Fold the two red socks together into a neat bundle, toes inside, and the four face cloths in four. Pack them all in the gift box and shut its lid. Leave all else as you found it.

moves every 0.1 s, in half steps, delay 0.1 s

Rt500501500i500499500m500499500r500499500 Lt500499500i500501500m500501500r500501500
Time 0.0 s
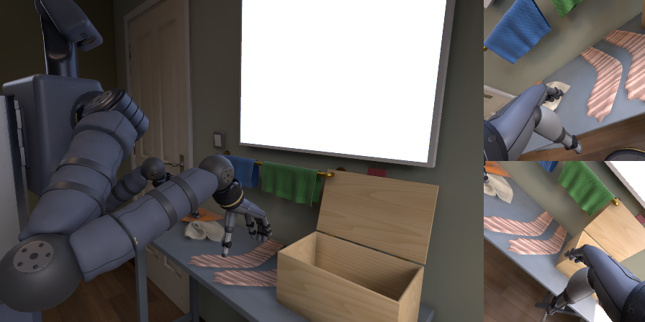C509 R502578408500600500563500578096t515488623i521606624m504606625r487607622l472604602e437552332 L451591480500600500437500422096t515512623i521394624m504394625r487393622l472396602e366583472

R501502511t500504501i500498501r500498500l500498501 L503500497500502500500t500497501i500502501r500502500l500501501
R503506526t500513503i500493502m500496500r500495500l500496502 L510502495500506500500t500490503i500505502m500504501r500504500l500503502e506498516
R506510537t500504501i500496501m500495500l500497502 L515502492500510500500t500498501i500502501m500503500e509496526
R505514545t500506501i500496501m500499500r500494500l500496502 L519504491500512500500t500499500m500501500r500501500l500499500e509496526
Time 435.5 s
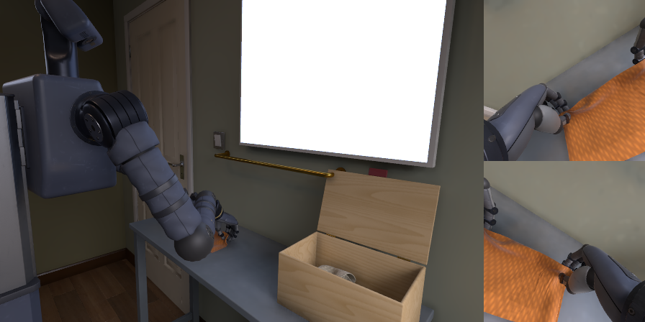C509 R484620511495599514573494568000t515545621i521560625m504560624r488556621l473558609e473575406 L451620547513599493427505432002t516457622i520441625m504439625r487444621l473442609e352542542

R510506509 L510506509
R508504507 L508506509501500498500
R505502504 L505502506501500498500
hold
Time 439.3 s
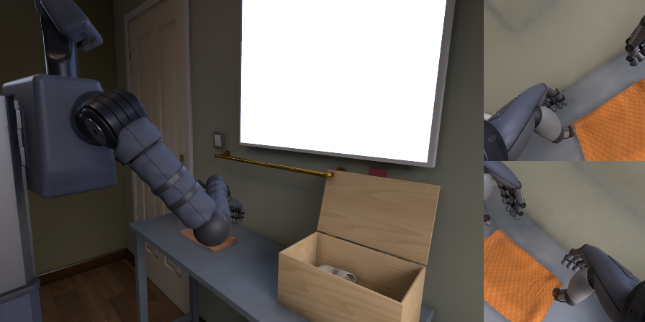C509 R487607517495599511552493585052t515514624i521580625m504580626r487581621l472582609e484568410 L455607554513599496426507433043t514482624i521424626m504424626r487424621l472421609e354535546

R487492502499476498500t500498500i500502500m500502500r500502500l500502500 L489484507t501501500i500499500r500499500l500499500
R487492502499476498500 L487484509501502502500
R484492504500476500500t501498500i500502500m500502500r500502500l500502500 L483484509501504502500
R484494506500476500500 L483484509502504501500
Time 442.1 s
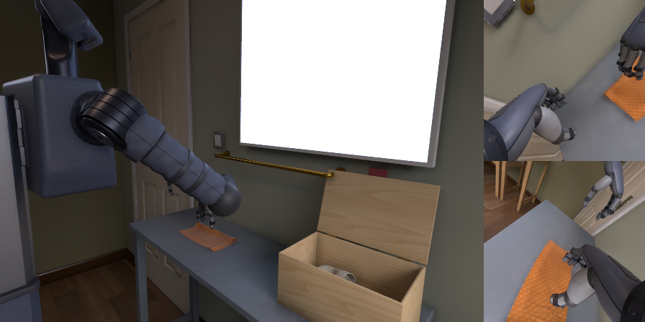C509 R464611525497600502435497576072t515503624i521590626m504590625r487591621l473592608e489556429 L425590570506600503415507448051t515486624i521420626m504420626r487420621l472418609e327517549

R493520502501490498500e496498513 L490498505
R498512501500494500500
hold
L500498500
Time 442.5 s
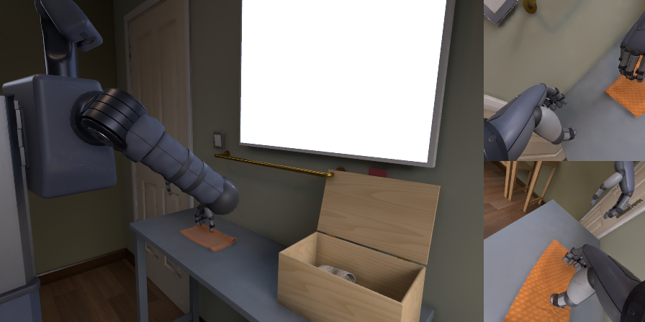C509 R463615526498600502431497572072t515503624i521590626m504590625r487591621l473592608e488556432 L424590571506600503414507449051t515486624i521420626m504420626r487420621l472418609e325516549

hold
hold
hold
R500504500
R500510500
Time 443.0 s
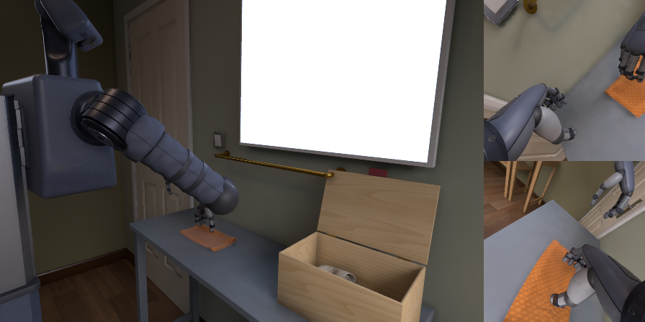C509 R463615526498600502431497572072t515503624i521590626m504590625r487591621l473592608e488556432 L424590571506600503414507449051t515486624i521420626m504420626r487420621l472418609e325516549

R499514502
R498516501498500499500
R498516501
R500518500499502498500
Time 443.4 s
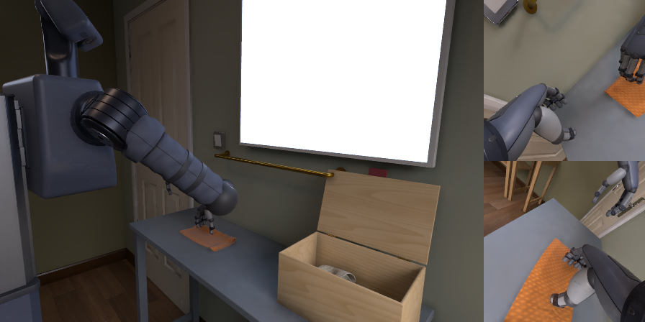C509 R463618526498600501431498572072t515503624i521590626m504590625r487591621l473592608e487557433 L424590571506600503414507449051t515486624i521420626m504420626r487420621l472418609e325516549

R500518500
R500516500
R499512502
R499510502
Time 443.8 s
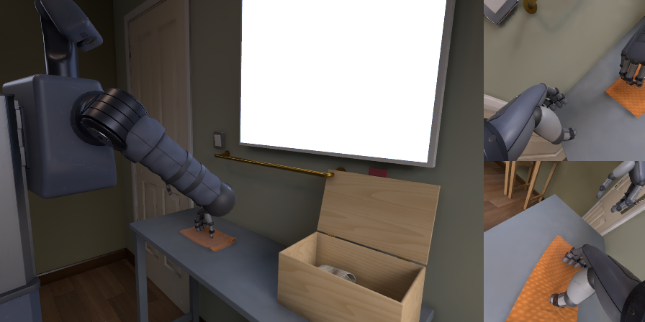C509 R463622526499600501431499573072t515503624i521590626m504590625r487591621l473592608e485558434 L424590571506600503414506449051t515486624i521420626m504420626r487420621l472418609e325516549

hold
hold
hold
R500502500
R500504500
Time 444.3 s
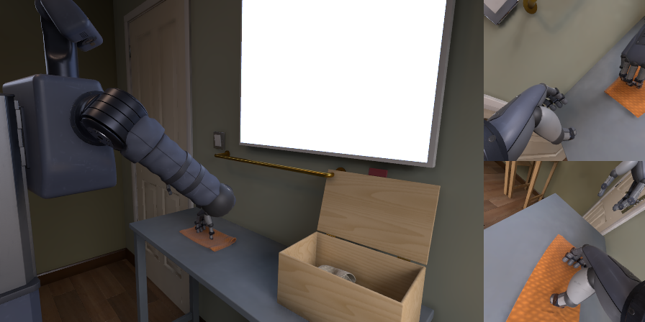C509 R463623527499600501431499573072t515503624i521590626m504590625r487591621l473592608e485558434 L424590571506600503414506449051t515486624i521420626m504420626r487420621l472418609e325516549

R500506500
R500506500
R501506498
R501506498m500501500
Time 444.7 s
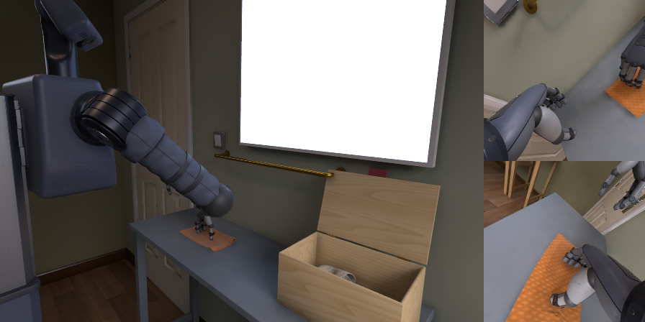C509 R463624527499600501431499573072t515503624i521590626m504590625r487591621l473592608e484558434 L424590571506600503414507449051t515486624i521420626m504420626r487420621l472418609e325516549

Rt500505500i500498500m500499500r500494500l500495501
Rt500513500i500494500m500497500
Rt501521499i499490500m500494499
Rt501520499i499490500m500493500r500497500l499500499
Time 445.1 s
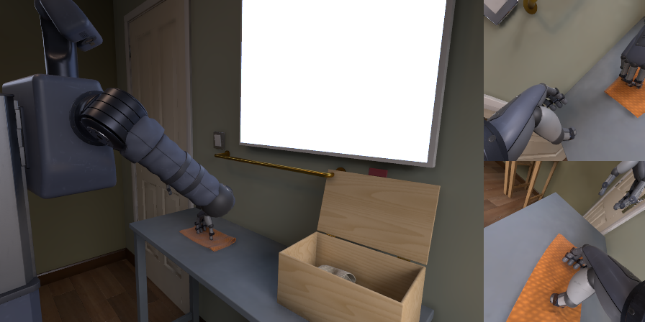C509 R463624527499600501431499573068t515505624i521588625m504589625r487586621l473585610e484558434 L424590571506600503414507449051t515486624i521420626m504420626r487420621l472418609e325516549

Rt501517499i500491500m500492500r500495500l499498499
Rt501508499i500493499m500493500r500491500l499495498
Rt500503500r500494500l499495499
Rt500495501i500501500m500499500r500499500l499501499
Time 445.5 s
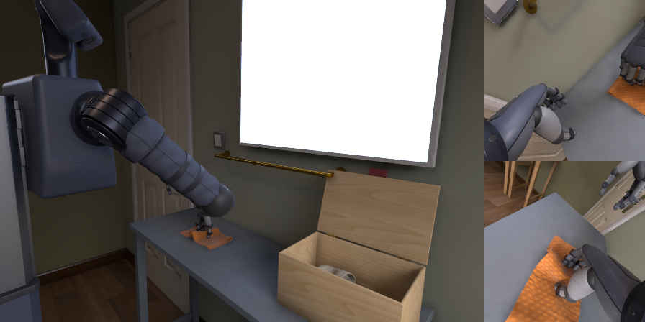C509 R463624527499600501431499573039t516525623i521578625m504580625r487580621l473580610e484558434 L424590571506600503414507449051t515486624i521420626m504420626r487420621l472418609e325516549

R501506498t499488501i500506500m500503500r500505500l500506500
Rt499486501i500507501m500504501r500506500l500506500
Rt499486501i500506501m500504501l500505500
Rt500488500i500504500m500503500
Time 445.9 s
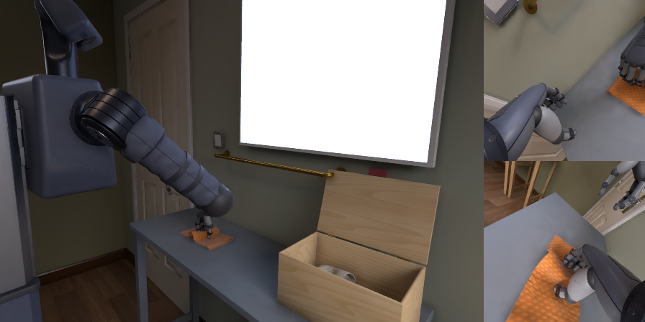C509 R463624527499600501431498573047t515519624i521581625m504581625r487581621l472584610e484558434 L424590571506600503414507449051t515486624i521420626m504420626r487420621l472418609e325516549

Rt500490500m500503500
Rt501492500
Rt501503500i500499500m501500500r500495500l500494500
Rt501514499i500494500m500497500
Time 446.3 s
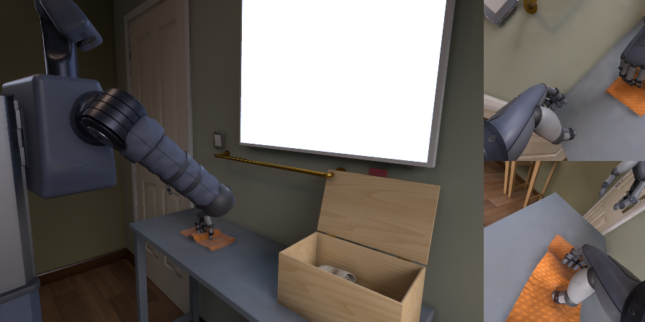C509 R463624527499600501431499573060t515509624i521584625m504584625r487583621l472586610e484558434 L424590571506600503414507449051t515486624i521420626m504420626r487420621l472418609e325516549

Rt501522498i500490500m500495500
Rt501523497i500490499m500494499
Rt501518497i500490499m500493499r500497500l500497500
Rt501509498m500493499r500494500l500494500
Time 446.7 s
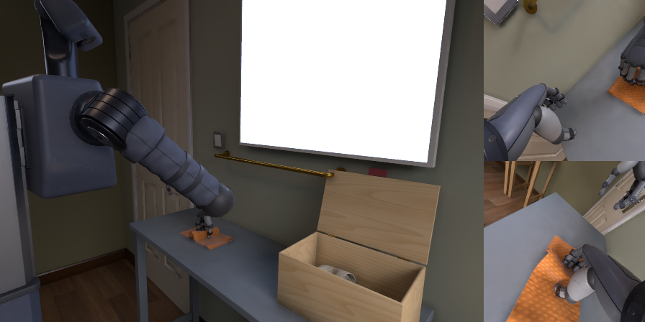C509 R463624527499600501431499573037t515526623i521576625m504580625r487578621l472580610e484558434 L424590571506600503414507449051t515486624i521420626m504420626r487420621l472418609e325516549

R501506498t500502500i500495500m500494500r500493500l500493500
Rt500497501r500493500l500494500
Rt500497502m500497501r500495500l500496500
R501508496t499496502i500499500l500497500
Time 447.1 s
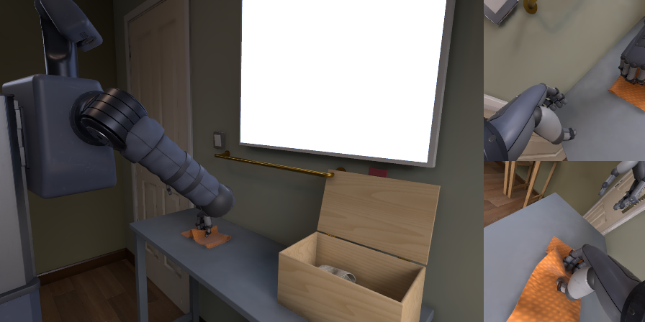C509 R463624527499600501431498573023t516533622i521571625m504573624r487571621l472573610e484558434 L424590571506600503414507449051t515486624i521420626m504420626r487420621l472418609e325516549

Rt500502500i500496500m500497500r500498500
Rt500507498i500493499m500496499r500497500l501497500
Rt501511496i500492498m500495499
Rt501511496i500492498m500495499r500497500l500497500
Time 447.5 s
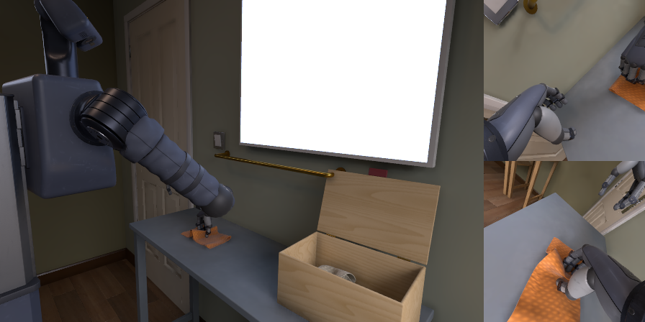C509 R463624527499600501431498573020t516534622i521568625m504570624r487567621l472569610e484558434 L424590571506600503414507449051t515486624i521420626m504420626r487420621l472418609e325516549

Rt501509498m500496500
Ri500495499m500497500r500498500
Rm500497500l500498500
Rt501506498i500494499m500496499r500498500l500497500
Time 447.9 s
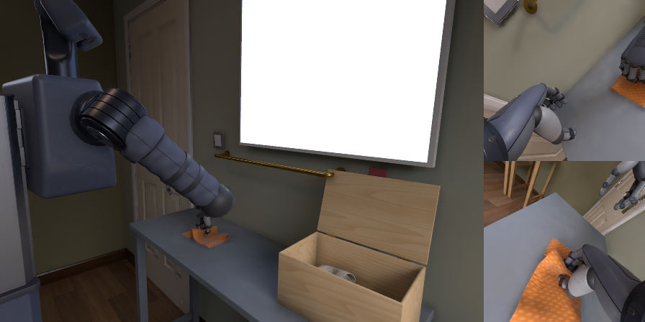C509 R463624527499600501431498573007t516542620i521563624m504566624r487564621l472567610e484559434 L424590571506600503414507449051t515486624i521420626m504420626r487420621l472418609e325516549

Rr500498500
Rt501506498i500493499m500496500r500498500
R502508499r500498500
Rt501507498l500499500
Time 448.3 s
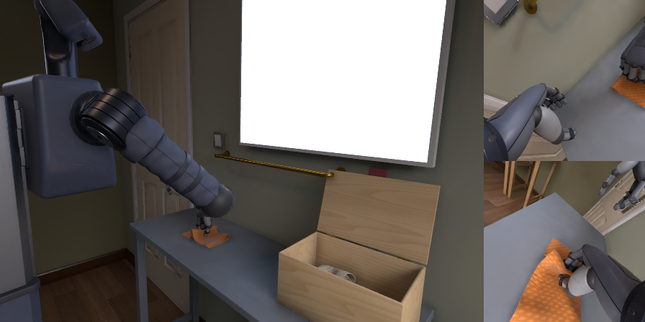C509 R463624527499600502431498573006t516542621i521562624m504563624r487562621l472564610e484558434 L424590571506600503414507449051t515486624i521420626m504420626r487420621l472418609e325516549

Rt501508497i499493498m500496499r500498500l500498500
R503508497
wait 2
R503506497t501508497i500492498r500499500
hold
Rt501509497
Rm500496499r500499500l501499500
hold
Rm500495499
Ri500491498r500499500
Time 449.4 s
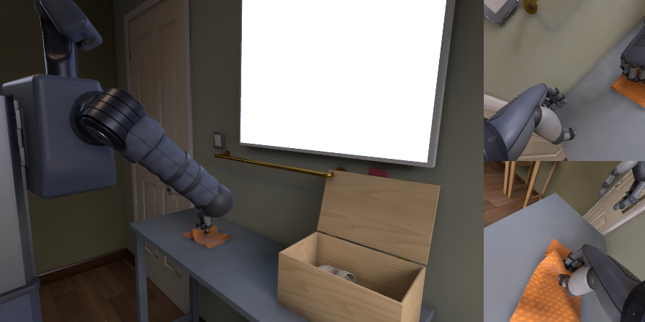C509 R463624527499600501431498573005t516542621i521562625m504563625r487559622l473561610e484558434 L424590571506600503414507449051t515486624i521420626m504420626r487420621l472418609e325516549

R500500500500500500500l500499500
R501496498t501510496r500499500
R503492497498502499500i499491497m501495498r500498500
R503482497t501511496l500499500
R501476498
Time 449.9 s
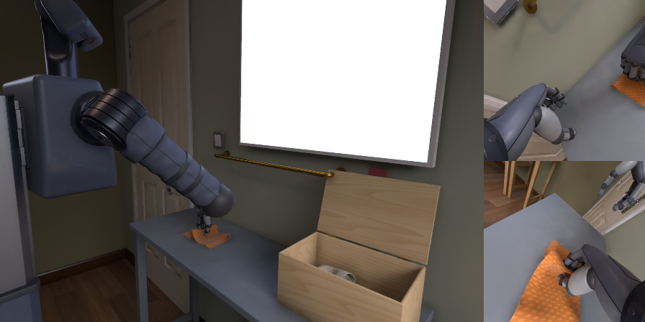C509 R463623527499600501432498573004t516542621i521561625m504561625r487558622l473560610e484558434 L424590571506600503414506449051t515486624i521420626m504420626r487420621l472418609e325516549

R500474500500502500500i500491497
R500472500
R500470500500504500500
R501470498
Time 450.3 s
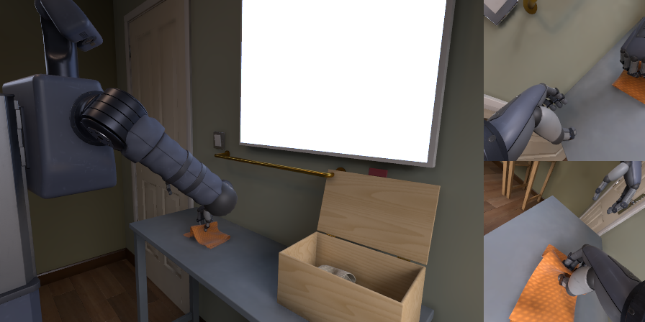C509 R463617526499600501433499574004t516542621i521561625m504561625r487557622l473559610e487557433 L424590571506600503414507449051t515486624i521420626m504420626r487420621l472418609e325516549

R501470498500504500500
R501470498500506500500
R501470498500508500500
R501470498498510499500
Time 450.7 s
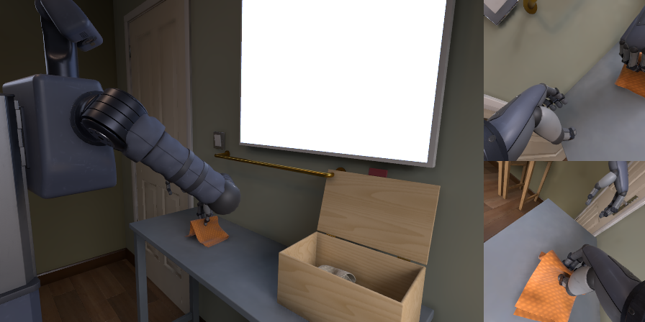C509 R463611526499600501436499576004t516542621i521561625m504561625r487557622l473559610e489555431 L424590571506600503414507449051t515486624i521420626m504420626r487420621l472418609e325516549

R501470496498512499500
R504470493500516500500i499490497
R505470491500520500500
R503470490500522500500m500495498
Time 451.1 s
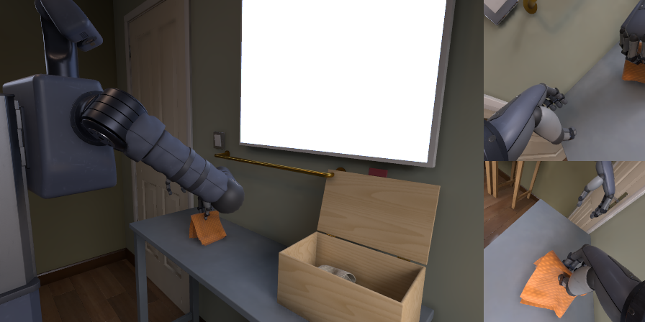C509 R464604525500600500443500582004t515542621i521561625m504561625r487557622l473559610e492554429 L424590571506600503414506449051t515486624i521420626m504420626r487420621l472418609e325516549

R505472489500524500500r500499500l500499500
R507472490498526499500
R508474488498528499500
R508476486499528498500
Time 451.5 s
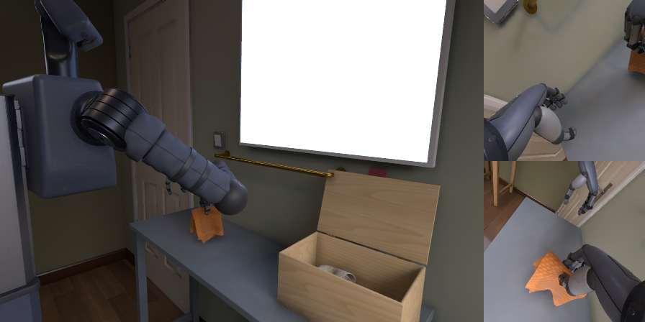C509 R465598523500600500460500591004t515542622i521561625m504561625r487557622l473558610e494553425 L424590571506600503414506449051t515486624i521420626m504420626r487420621l472418609e325516549

R511480483499528498500
R513480479498530499500t503512496
R516482475498530499500m500494498e510496480
R521482473496532499500
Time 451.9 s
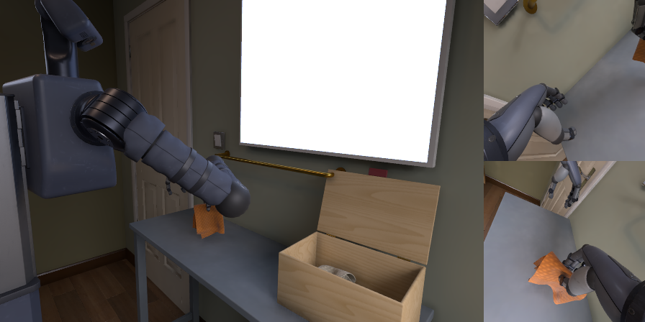C509 R467593519501600499481501598004t514542622i521561625m504562625r487557622l473558610e495554420 L424590571506600503414506449051t515486624i521420626m504420626r487420621l472418609e325516549

R524484469496534501500i500490497r500499500
R525484466496534501500l500499500
R528486462494532500500m500493498
R531486459494532500500t504513495
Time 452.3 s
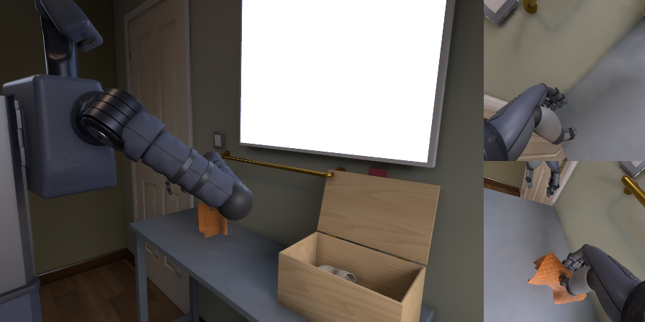C509 R473588511500600496510504599004t513542622i521560625m504562625r487556622l473558610e498553413 L424590571506600503414506449051t515486624i521420626m504420626r487420621l472418609e325516549

R532490455494532500500i499490497r500499500
R535492452491530502500i499490496l500499500
R539492447491530502500t504514495m500493497r500498499
R543490440491530503500i499490496
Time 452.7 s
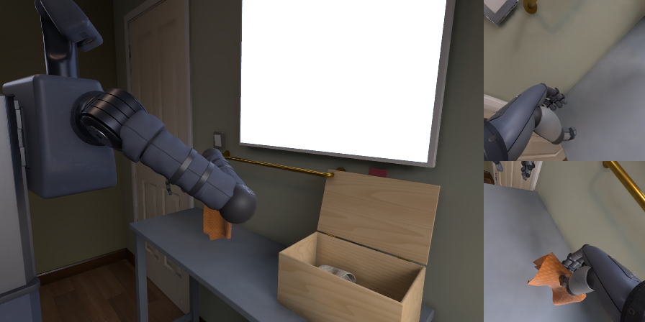C509 R479587502498600491530509595003t512542622i521560625m504561626r487556622l473557610e499553408 L424590571506600503414507449051t515486624i521420626m504420626r487420621l472418609e325516549

R546494434488528505500
R548494431488526505500
R546494428488524505500
R547494426488520505500
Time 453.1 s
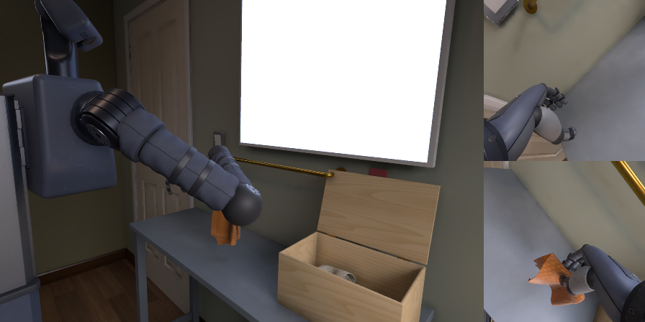C509 R489585488492599485550517585003t512542622i521559625m504561626r487555621l472556610e502549397 L424590571506600503414507449051t515486624i521420626m504420626r487420621l472418609e325516549

R545492419489516507500
R544494413489512507500e513452420
R541494412491510508500
R539492411492510506500
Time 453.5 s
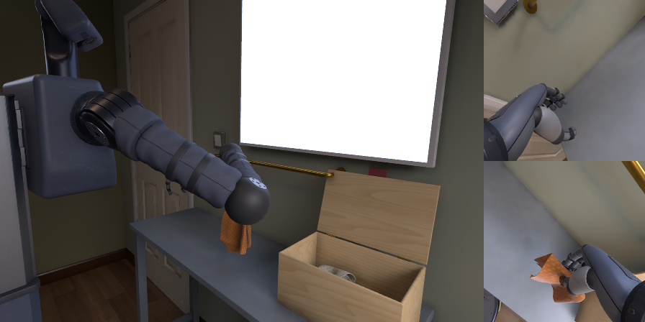C509 R499583469485597479559526576003t511542623i521559625m504561626r487555621l472556610e505542382 L424590571506600503414506449051t515486624i521420626m504420626r487420621l472418609e325516549

R534494412492508506500
R529494417492506506500
R523494421494506505500
R519496422494504505500
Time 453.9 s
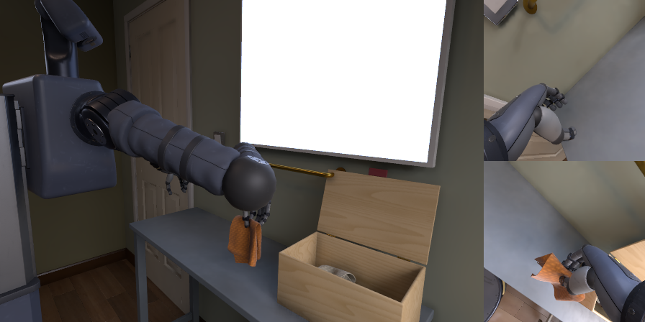C509 R507582450479594474563533571003t511541623i521559625m504561626r487555621l472556610e504528364 L424590571506600503414507449051t515486624i521420626m504420626r487420621l472418609e325516549

R518496426494502505500
R520494431494502505500
R525494436497504503500
R530494440497504503500
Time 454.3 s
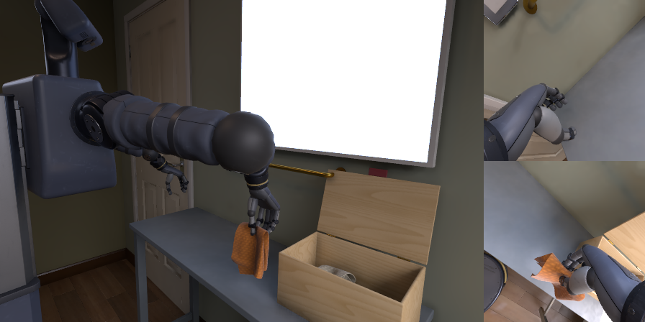C509 R511581433475592471563538568003t511541623i521559625m504561626r487555621l472556610e501509352 L424590571506600503414507449051t515486624i521420626m504420626r487420621l472418609e325516549

R536494442497502503500
R539496445497502503500
R541496447
R538496449498502501500
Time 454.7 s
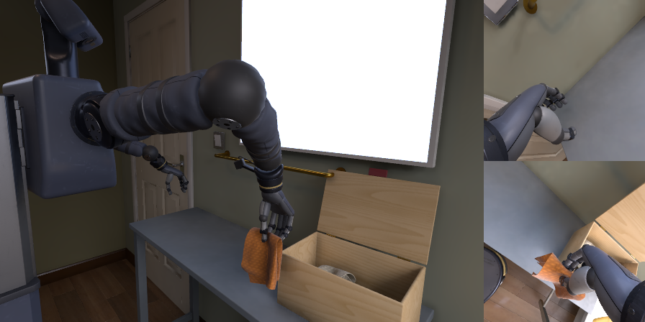C509 R518580420472591470563541566003t511541623i521559625m504561626r487555621l472556610e497492348 L424590571506600503414507449051t515486624i521420626m504420626r487420621l472418609e325516549

R537494453
R535494460
R533496466
R529498471
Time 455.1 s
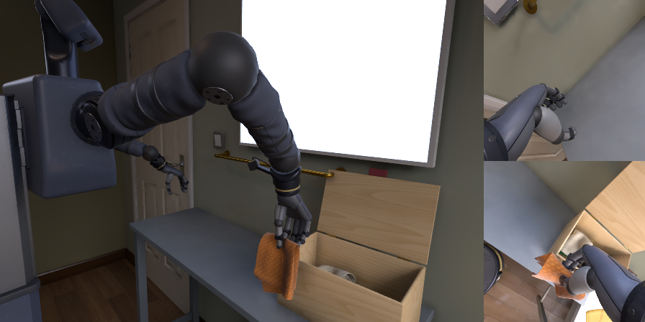C509 R526579410471591470564542565003t511541623i521559625m504561626r487555621l472556610e494485346 L424590571506600503414507449051t515486624i521420626m504420626r487420621l472418609e325516549

R528498477
R528498483
R527498487
R524498488
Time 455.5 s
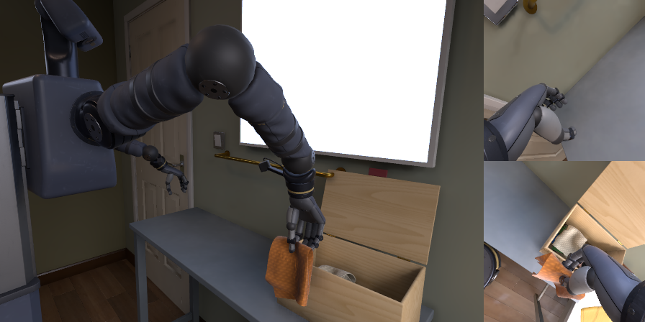C509 R533578405471591469564542565003t511541623i521559625m504561626r487555621l472556610e494484346 L424590571506600503414507449051t515486624i521420626m504420626r487420621l472418609e325516549

R514500494
hold
hold
hold
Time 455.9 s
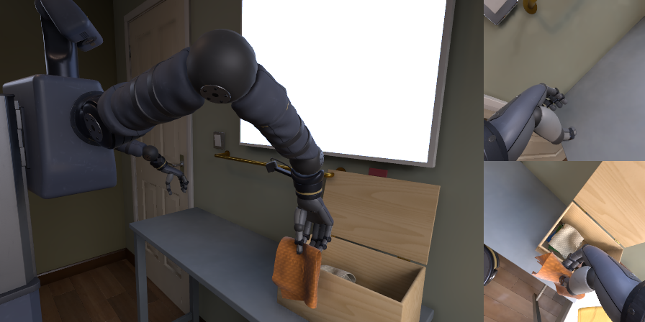C509 R536578403471591470564542565003t511541623i521559625m504561626r487555621l472556610e494485346 L424590571506600503414506449051t515486624i521420626m504420626r487420621l472418609e325516549

hold
hold
hold
hold
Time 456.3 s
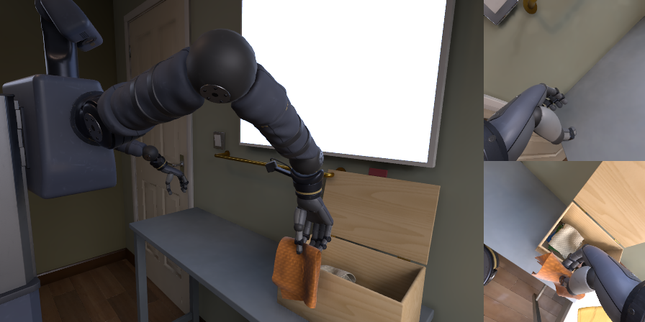C509 R536578403471591469564542565003t511541623i521559625m504561626r487555621l472556610e494485346 L424590571506600503414506449051t515486624i521420626m504420626r487420621l472418609e325516549

hold
hold
R503500503499500502500
R508502507
R512504510
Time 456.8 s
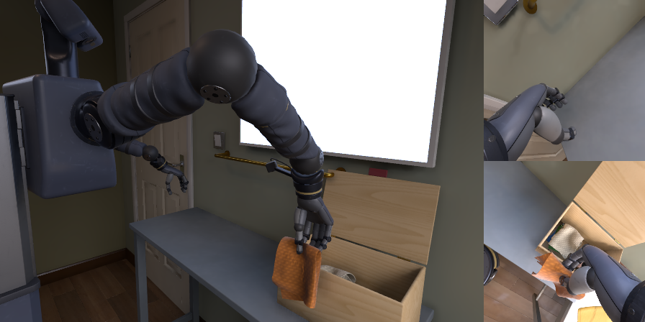C509 R537578404471591469563542565003t511541623i521559625m504561626r487555621l472556610e494485346 L424590571506600503414507449051t515486624i521420626m504420626r487420621l472418609e325516549

R513506512
R515506513498500501500
R514508515
R516508515
